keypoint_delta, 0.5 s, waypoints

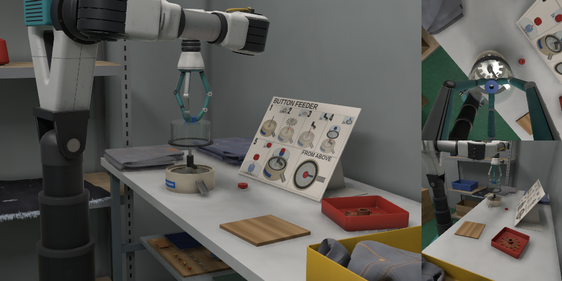R -61 243 1775, 0 100 -2, 75 -1 -66, 26, tips 0 -19 198, 16 9 199, -18 10 199. Base. Camera 467, 0 17 98, 100 0 0

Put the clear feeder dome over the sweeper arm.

R497556512508500489492501517t500519494i474485489m528484488 B500500500
